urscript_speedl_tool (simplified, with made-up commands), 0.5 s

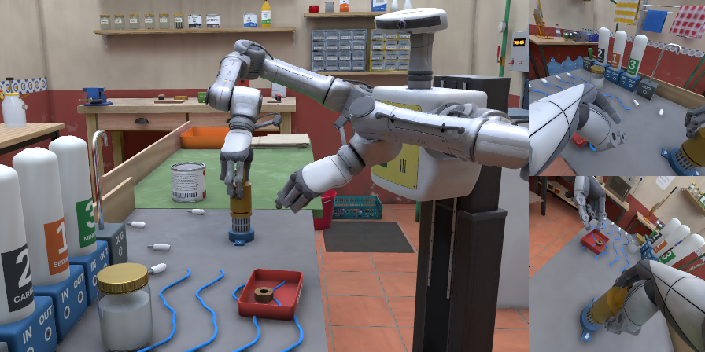R -63 327 1220, -1 100 0, -27 0 -96, 51, tips 13 17 134, 26 84 136, 7 84 136, -11 43 71. L 43 306 1032, -50 72 48, 69 0 72, 7, tips 16 -34 134, 17 -68 135, 7 -47 80, -11 -43 72. Base. Camera 457, 0 23 97, 100 1 0

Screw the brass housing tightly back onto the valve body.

right: speedl(in_tool([0.001, -0.002, 0.002, 0.02, 0.01, 0.51]), a=5)
right: rq_move(172)
right: set_thumb([0.000, 0.023, -0.004])
right: set_index([-0.002, -0.009, -0.002])
right: set_middle([0.000, -0.006, -0.003])
right: set_ring([0.000, -0.001, -0.006])
left: speedl(in_tool([0.000, 0.000, 0.000, 0.00, 0.00, 0.00]), a=5)
left: rq_move(238)
left: set_thumb([0.000, 0.000, 0.000])
left: set_index([0.000, 0.000, 0.000])
left: set_middle([0.000, 0.000, 0.000])
left: set_ring([0.000, 0.000, 0.000])
set_base([0.000, 0.000, 0.000])
